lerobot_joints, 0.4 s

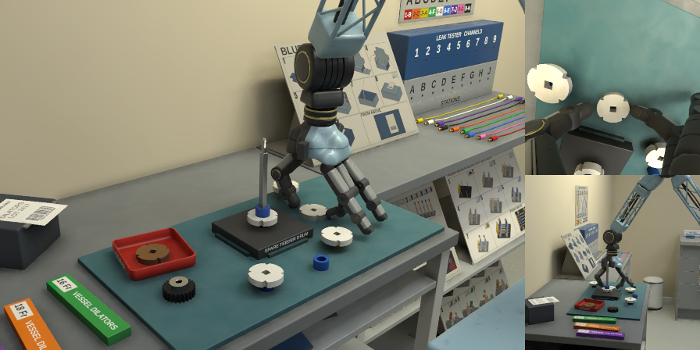R joints 3 32 -8 116 9 32 146, 639 -92 22, 1 1 -100, -96 -29 -1, 57, tips 0 -42 164, 30 125 157, 0 38 166, -30 123 158. Torso joints 502. Camera -60 639 505, 70 -60 -38, -65 -76 2
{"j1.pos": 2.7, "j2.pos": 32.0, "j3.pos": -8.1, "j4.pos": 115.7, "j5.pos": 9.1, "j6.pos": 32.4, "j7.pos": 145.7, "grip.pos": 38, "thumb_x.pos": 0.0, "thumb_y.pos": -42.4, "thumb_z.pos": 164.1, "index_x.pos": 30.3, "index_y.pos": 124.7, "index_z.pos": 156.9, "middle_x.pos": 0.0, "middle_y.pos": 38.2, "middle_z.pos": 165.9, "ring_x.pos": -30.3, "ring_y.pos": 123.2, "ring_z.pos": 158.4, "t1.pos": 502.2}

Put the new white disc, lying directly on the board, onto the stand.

{"j1.pos": 2.6, "j2.pos": 32.9, "j3.pos": -8.2, "j4.pos": 115.6, "j5.pos": 9.2, "j6.pos": 32.3, "j7.pos": 145.9, "grip.pos": 31, "thumb_x.pos": 0.0, "thumb_y.pos": -38.3, "thumb_z.pos": 163.1, "index_x.pos": 30.3, "index_y.pos": 117.7, "index_z.pos": 162.9, "middle_x.pos": 0.0, "middle_y.pos": 32.2, "middle_z.pos": 163.0, "ring_x.pos": -30.3, "ring_y.pos": 120.2, "ring_z.pos": 161.4, "t1.pos": 502.0}
